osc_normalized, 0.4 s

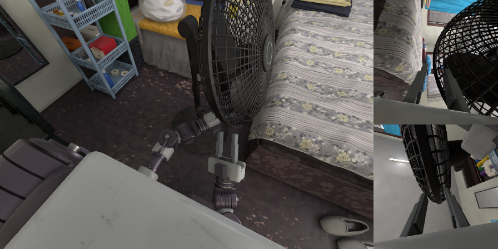R 392 20 691, 67 31 68, 9 87 -48, 38. L 569 20 599, 74 -65 17, -24 -3 97, 35. Camera 119 31 1108, 50 24 -84, 43 -90 0

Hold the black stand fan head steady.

[0.000, -0.001, 0.000, 0.000, 0.000, -0.001, 0.27, -0.003, -0.042, 0.041, -0.045, 0.011, 0.010, 0.27]
